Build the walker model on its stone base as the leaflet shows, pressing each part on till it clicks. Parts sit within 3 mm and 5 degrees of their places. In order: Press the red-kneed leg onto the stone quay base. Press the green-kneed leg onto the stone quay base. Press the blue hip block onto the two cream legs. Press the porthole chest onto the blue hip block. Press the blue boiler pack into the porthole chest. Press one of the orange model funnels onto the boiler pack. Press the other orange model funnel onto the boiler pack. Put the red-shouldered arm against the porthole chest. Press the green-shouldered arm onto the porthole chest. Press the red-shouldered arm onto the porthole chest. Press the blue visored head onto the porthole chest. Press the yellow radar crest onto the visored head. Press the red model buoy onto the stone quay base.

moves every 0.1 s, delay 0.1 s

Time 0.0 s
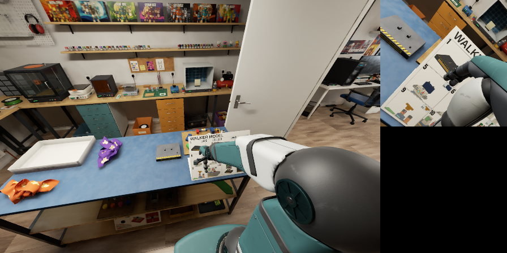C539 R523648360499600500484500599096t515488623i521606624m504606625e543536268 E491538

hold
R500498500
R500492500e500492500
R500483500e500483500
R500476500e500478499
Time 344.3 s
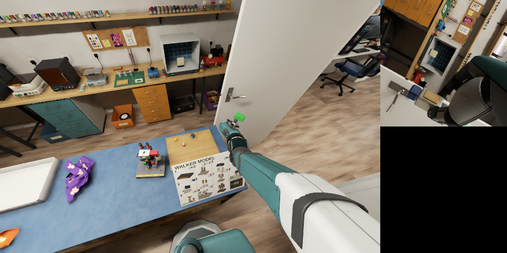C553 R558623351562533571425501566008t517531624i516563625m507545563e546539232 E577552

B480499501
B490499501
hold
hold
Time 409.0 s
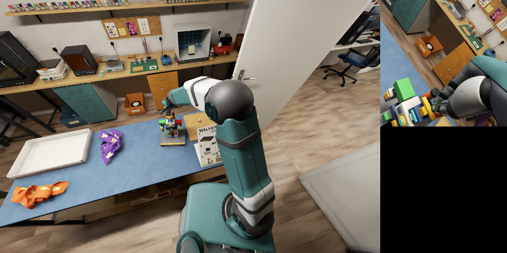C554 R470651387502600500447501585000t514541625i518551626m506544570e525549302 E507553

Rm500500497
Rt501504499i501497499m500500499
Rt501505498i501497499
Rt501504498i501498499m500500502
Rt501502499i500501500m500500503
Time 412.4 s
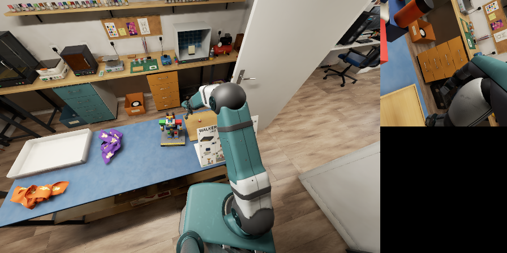C554 R504675415525594524434498575024t514520624i515574625m506544574e532564322 E507553

R535540517505497492500t500501500
R530539514504498494500
R522535510503500496500
R514529507
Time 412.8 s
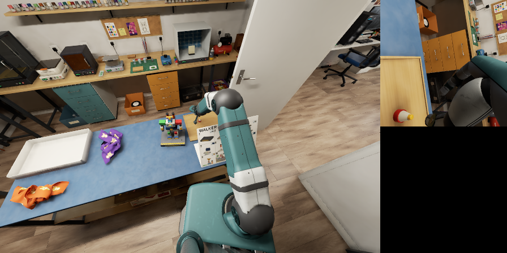C554 R519692422534588532430501572023t515521624i515573625m506544574e536577331 E507553

R507517503t500501500i500499500
hold
hold
hold
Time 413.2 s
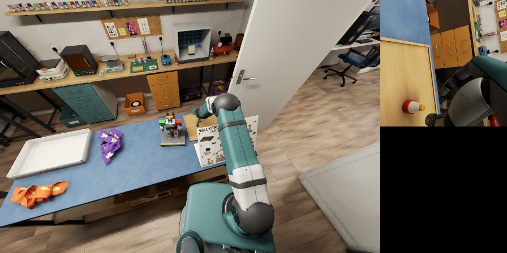C554 R522700424536587533431501572022t515521624i515573625m506544574e537583334 E507553

R502508503498504503500
R505518506495508505500
R506525508495508506500
R506527507496507505500
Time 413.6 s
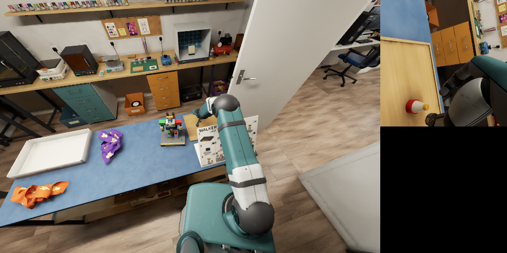C554 R523703425534590528434501576022t515521624i515572625m506544574e537586336 E507553

R505524505498505503500
R504519503
R502510501
R501503501
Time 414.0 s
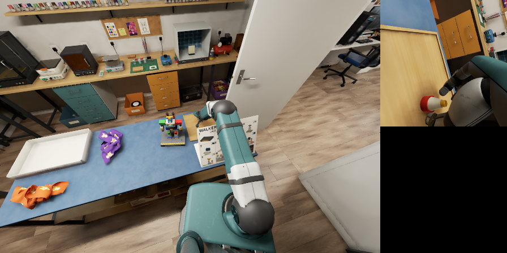C554 R525713427532592522440501580021t515521624i515572625m506544574e538596339 E507553

hold
hold
Rt500504500i500495500
hold
Ri500495500
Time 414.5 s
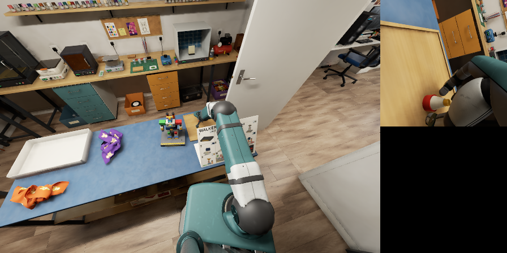C554 R525714428532592523440501580021t515522624i515572626m506544574e538596339 E507553

Rt500503500i500495500
Rt500503500i500495500
Rt500503500i500495500
Rt500504500i500494500
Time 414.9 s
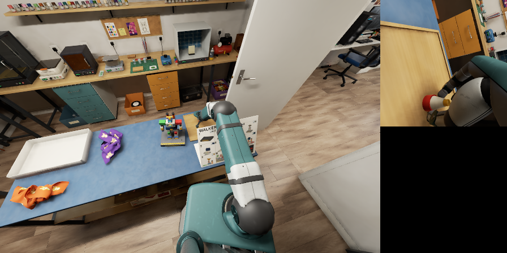C554 R525714428532592523440501580013t515526624i516565626m506544574e538596339 E507553

Rt500504500i500494500
Rt500504500i501494500
Rt500501500i500498499
Rm500500499
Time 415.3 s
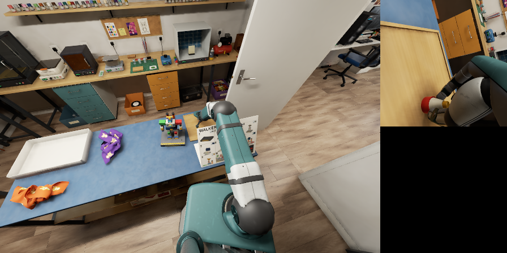C554 R525714428532592523440501580008t515529624i515560626m506544574e538596339 E507553

Rm500500498
hold
hold
Rt501504499i501496499m500500498
Rt501505499i501495499m500500497
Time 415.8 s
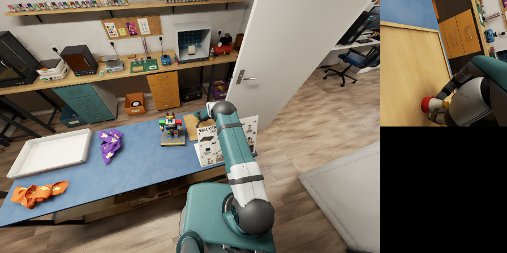C554 R525714428532592523440501580008t515529624i516560625m507544573e538596339 E507553

R500497500i501494499m500500497
R500494500t500505499m500500497
R500490500m500500497
R500487499t500506499m500500497
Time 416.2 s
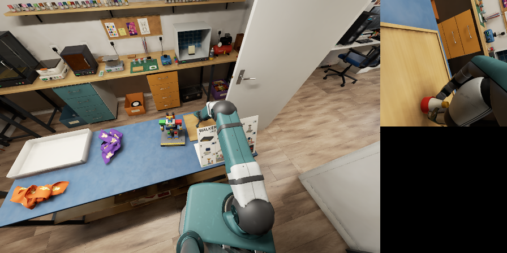C554 R525713428532592523440501580007t515529624i516559626m507544570e538595339 E507553

R500485500
R500486500
R500492500
hold
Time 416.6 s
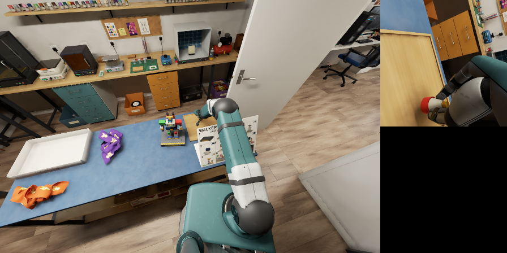C554 R525707428532592523440501580007t515530625i516559626m507544567e538591337 E507553

hold
R501488498
R501475496
R501462491
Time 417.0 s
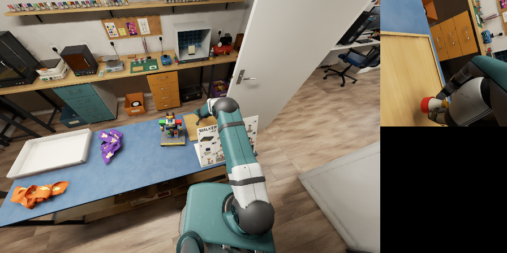C554 R525705427532592523440501580007t515530625i516559626m507544567e539589336 E507553

R501456487
R499450483
R497448479499499500500
R494448476499498500500
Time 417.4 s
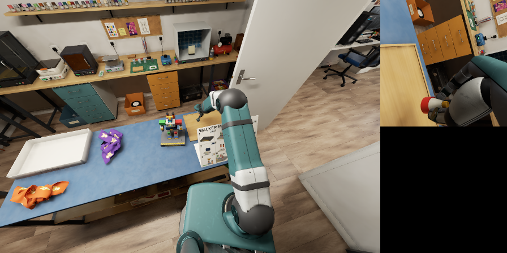C554 R525688422531592523440500580007t515530625i516559626m507544567e539573330 E507553

R491449474499498500500
R487452470499497500500
R483455467499496500500
R479461463499495500500t502505498
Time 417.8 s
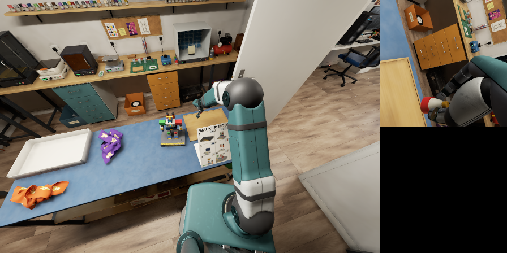C554 R522666412530592524437500578007t515530625i516559626m507544567e539556316 E507553

R475468461500493500500
R470479458500492500500
R466492456499491500500
R464509458499491500500
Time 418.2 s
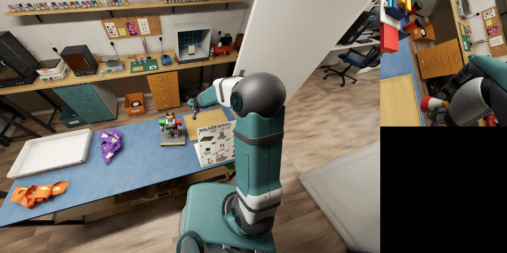C554 R512653396528592528430500572007t516530624i516559626m507544567e538544301 E507553

R465524462499491500500
R468537470499492500500
R471545477499493500500
R475551483499494500500
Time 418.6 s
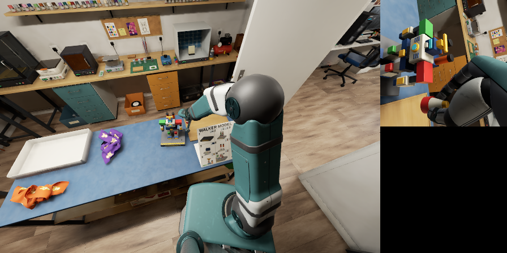C554 R498661381525592530422501562007t516530624i516559626m507544567e533544298 E507553

R479553489500495500500
R484553494500497501500
R487552497500498501500
R490547500
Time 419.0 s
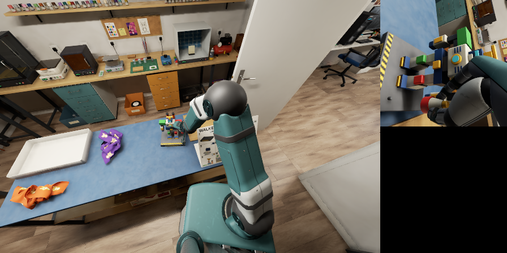C554 R490683376523592531418501557007t516530624i516559626m507544567e524555309 E507553

R493540501500499500500
R496531501
R498523501
R499513500
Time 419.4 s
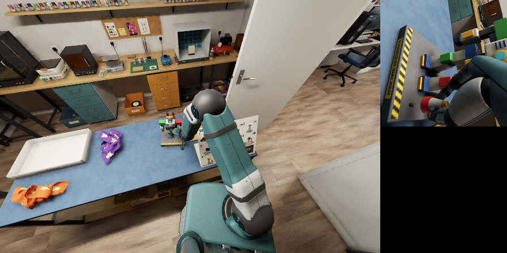C554 R487700376522592531417501556007t516530624i516559626m507544567e518568318 E507553

Rt499505499
hold
hold
R501503499502499500500
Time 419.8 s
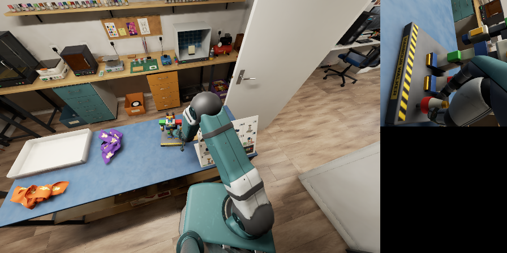C554 R487703376522592531417501556007t515530624i516559626m507544567e517571320 E507553

R501506498503498500500
R501506499
R500504500
R500503500
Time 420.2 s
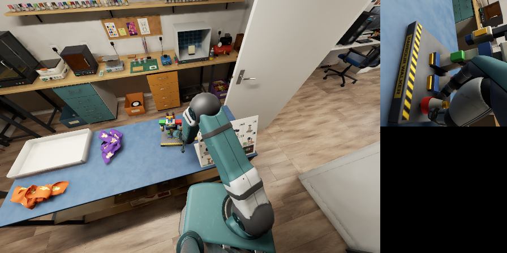C554 R487705376522591534416500554007t515530624i516559626m507544567e516572321 E507553

R500503500
hold
R501502500
R501503500
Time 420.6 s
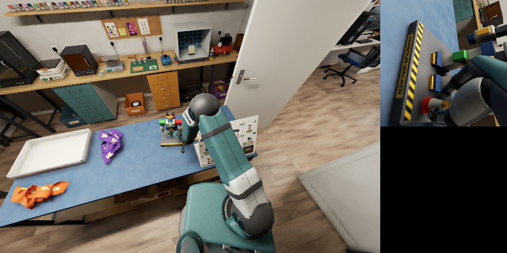C554 R487706376522591534416500554007t515530624i516559626m507544567e516573321 E507553

R500504500t502505499
hold
hold
hold
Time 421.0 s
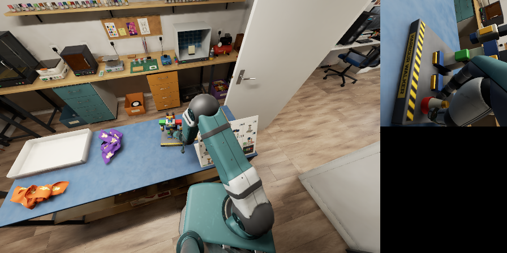C554 R487708376522591534416500554007t516530624i516559626m507544567e515574322 E507553

Rt501516495i502485494
Rt503531487i506470485
Rt506544476i510459473m500500499
Ri510459473m500501498
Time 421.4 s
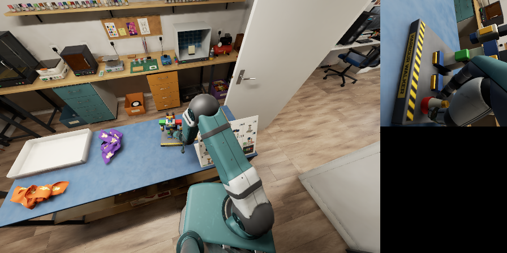C554 R487708376522591534416500554005t516531624i516558625m507544567e515574322 E507553

Rt506543476i510459472m500500497
Rm500500497
R501500500500501501500i510458472m500500498
R502500500500503502500
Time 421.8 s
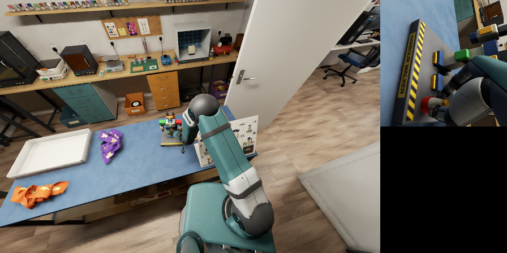C554 R487708376522591534416500554003t516533623i516558625m507544564e515574322 E507553

R503501500499505504500
R502503500
R502506500
R501508500
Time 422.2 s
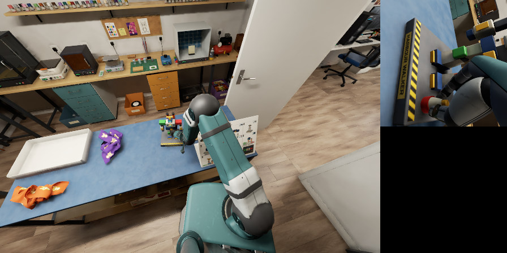C554 R488708376519593533419497558003t516533623i516558625m507545563e516575322 E507553

R501511499
R501513499
R501513500
R501513500
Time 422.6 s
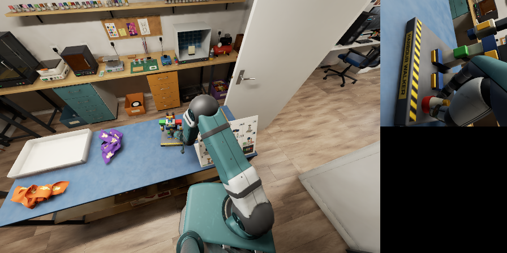C554 R487709377519592533419496558003t515533623i516559625m507545563e515576324 E507553

R501512500
R501507500
R501502500
R501499500
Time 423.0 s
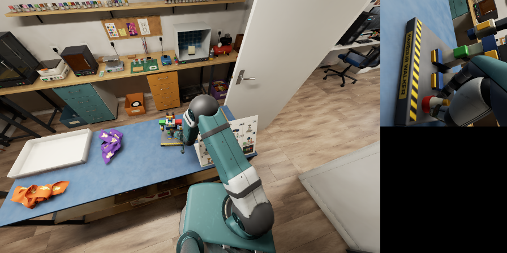C554 R488709377519592533419496558003t515534623i516559625m507545563e515576323 E507553

R501497500
hold
hold
Rt503532486i507465481
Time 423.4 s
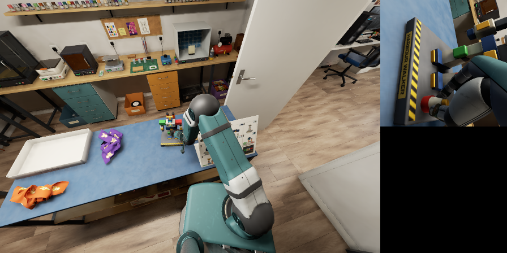C554 R488708376520593532419497558003t516534623i516559625m507545563e516575322 E507553

Rt501512497i502487496
Rt500499500i500501500
Rt500497500i499503500
Rt500495499i499504499
Rt499493500i499507499m500500502
Rt499495501m500499507
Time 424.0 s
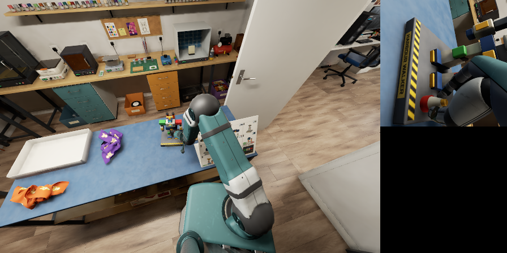C554 R488708376520593532419497558008t516531623i515562626m507545563e516574322 E507553

Rt499498501i500504500m500499505
hold
Ri501499500m500499504
R499500499t500498500i500501500
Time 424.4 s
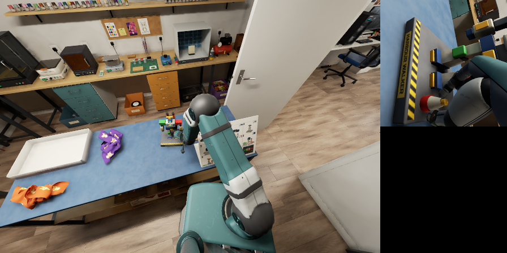C554 R488708376520593532419497558015t515526624i515568625m507543568e516574322 E507553

R499499498
R499498497m499500502
Rm499501502
R500499499
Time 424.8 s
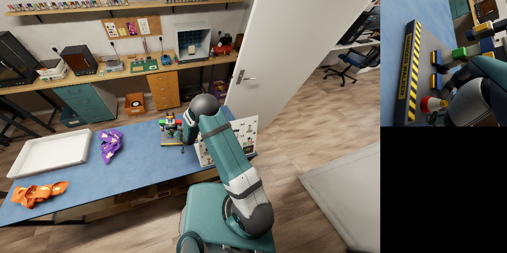C554 R488707376519593532419497558016t515524624i515569625m506542572e516574322 E507553

hold
hold
R499495499
R499490498500499500500
R499486495
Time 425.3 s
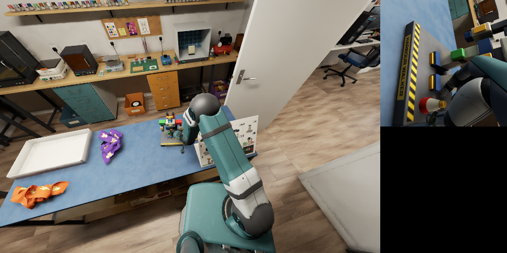C554 R487706375519593532419497558017t515524624i515570625m506543574e516573321 E507553

R500482493
R502469489500499500500
R504456485t500493500i500506500
R506447481t500481500i500518500
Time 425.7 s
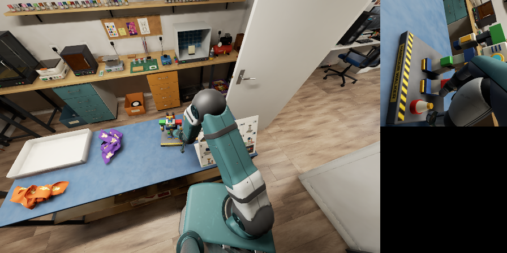C554 R488695371519593533418497557017t515524624i515570625m506543574e518565316 E507553

R508444480499500500500t500481500i500519500
R509444480
R511444481499501501500
R512443481
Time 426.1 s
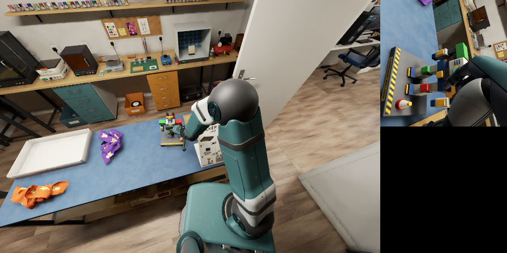C554 R491672363518593532418496557046t515505624i515589625m506543574e526547300 E507553

R513444482499502501500
R513447485499503501500
R512452491499503502500
R506465503499504502500
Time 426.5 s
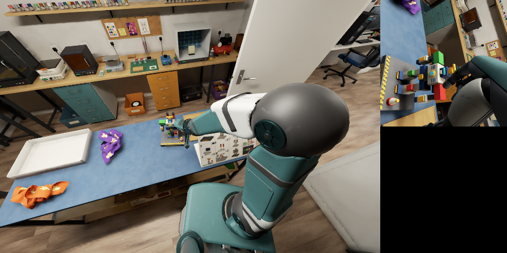C554 R496650357517593532420495559047t515504624i515589625m506543574e539535278 E507553

R501478513499504502500
R498490513
hold
hold
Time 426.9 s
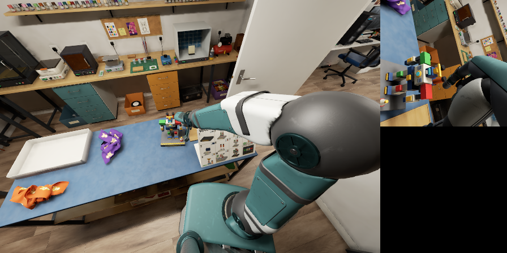C554 R496642359516594530422494563047t515504624i515589625m506543574e543533272 E507553

R501499500
hold
hold
hold
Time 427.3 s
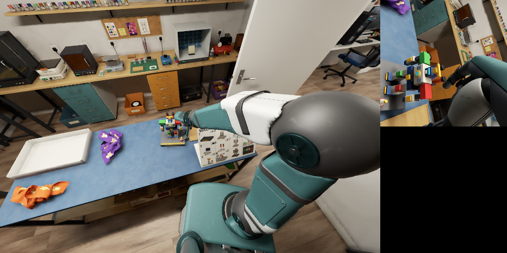C554 R496642360516594530422494562047t515504624i515589625m506543574e543533272 E507553

hold
hold
hold
hold
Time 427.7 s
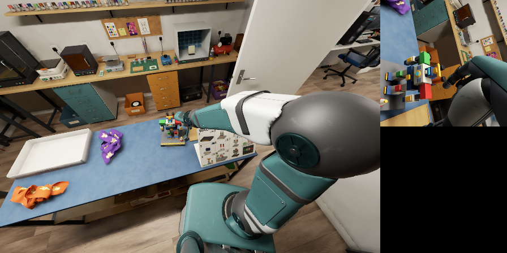C554 R496642360516594530422494562047t515504624i515589625m506543574e543533272 E507553

hold
hold
hold
hold
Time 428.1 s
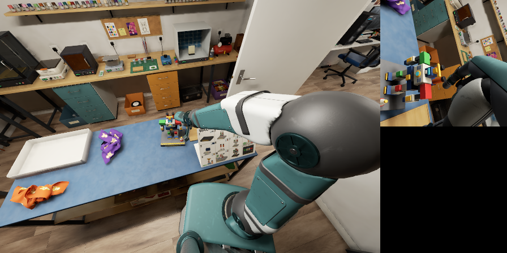C554 R496642360516594530422494562047t515504624i515589625m506543574e543533272 E507553

done
